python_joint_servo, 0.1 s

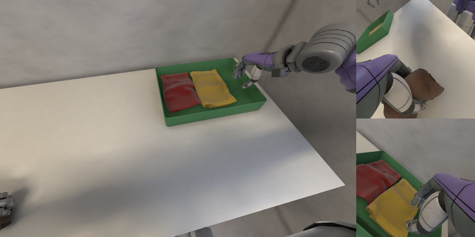R joints 94 89 -72 125 60 -46 38, 482 -318 178, 17 3 -99, 97 18 17, 32, tips 15 23 124, 21 70 125, 4 71 125, -13 71 122. L joints 115 107 -118 90 131 -69 -112, 243 497 30, 0 0 -100, -23 97 0, 25, tips 15 -26 124, 21 -65 125, 4 -67 125, -13 -61 122. Torso joints 416. Base. Head -12 56. Camera 161 -15 485, 55 -12 -83, -21 -98 0
right.servo_j([1.635, 1.552, -1.250, 2.188, 1.040, -0.794, 0.666])
right.gripper.move(0.032)
right.move_thumb(0.015, 0.023, 0.124)
right.move_index(0.021, 0.070, 0.125)
right.move_middle(0.004, 0.071, 0.125)
right.move_ring(-0.013, 0.071, 0.122)
left.servo_j([2.011, 1.861, -2.053, 1.562, 2.285, -1.207, -1.958])
left.gripper.move(0.025)
left.move_thumb(0.015, -0.026, 0.124)
left.move_index(0.021, -0.065, 0.125)
left.move_middle(0.004, -0.067, 0.125)
left.move_ring(-0.013, -0.061, 0.122)
torso.move(0.416)
base.move(0.000, 0.000, 0.000)
head.move(-0.209, 0.976)

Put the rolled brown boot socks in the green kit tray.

right.gripper.move(0.031)
right.move_thumb(0.015, 0.024, 0.125)
right.move_index(0.021, 0.070, 0.126)
left.servo_j([2.006, 1.880, -2.007, 1.581, 2.268, -1.238, -1.929])
left.gripper.move(0.023)
left.move_thumb(0.015, -0.027, 0.124)
left.move_index(0.021, -0.064, 0.125)
left.move_middle(0.004, -0.066, 0.125)
left.move_ring(-0.013, -0.060, 0.122)
